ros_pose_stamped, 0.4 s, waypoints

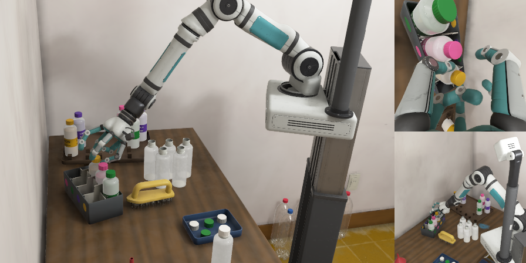R 703 320 151, 48 51 -71, 87 -40 30, 61, tips 0 -30 146, 55 -17 147, 34 46 146, -17 23 148, 20 7 93. Base. Camera 226 1565 854, 11 -90 -41, -99 -15 6
pose: {position: {x: 0.7027, y: 0.3199, z: 0.1514}, orientation: {x: -0.748, y: -0.543, z: -0.373, w: 0.073}}
gripper: {position: 0.0611}
thumb: {thumb_x: 0.0000, thumb_y: -0.0295, thumb_z: 0.1459}
index: {index_x: 0.0548, index_y: -0.0175, index_z: 0.1471}
middle: {middle_x: 0.0336, middle_y: 0.0462, middle_z: 0.1464}
ring: {ring_x: -0.0171, ring_y: 0.0235, ring_z: 0.1476}
little: {little_x: 0.0200, little_y: 0.0066, little_z: 0.0932}
base: {forward: 0.0000, left: 0.0000, turn_left: 0.000}

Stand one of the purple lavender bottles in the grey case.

pose: {position: {x: 0.7029, y: 0.3204, z: 0.1661}, orientation: {x: -0.748, y: -0.543, z: -0.373, w: 0.073}}
gripper: {position: 0.0603}
thumb: {thumb_x: 0.0000, thumb_y: -0.0290, thumb_z: 0.1460}
index: {index_x: 0.0548, index_y: -0.0176, index_z: 0.1472}
middle: {middle_x: 0.0333, middle_y: 0.0457, middle_z: 0.1463}
ring: {ring_x: -0.0167, ring_y: 0.0228, ring_z: 0.1466}
little: {little_x: 0.0201, little_y: 0.0066, little_z: 0.0930}
